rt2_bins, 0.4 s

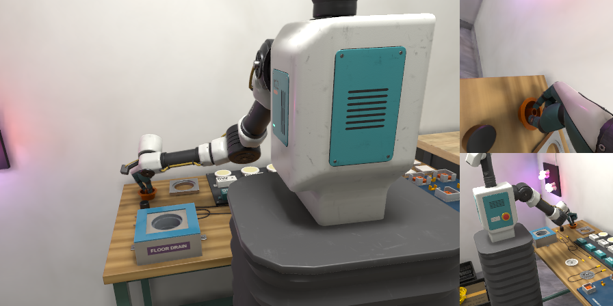R 381 -653 854, -19 -17 -97, 66 -75 0, 5, tips 15 33 125, 15 61 126, 6 44 69, -10 40 61, -21 40 55. Base. Camera 217 497 1384, -12 -93 -34, -99 14 -4

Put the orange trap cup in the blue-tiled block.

0 126 137 161 128 128 134 255 128 128 128 128 128 128 128 128 128 128 128 128 128 128 128 128 128 128
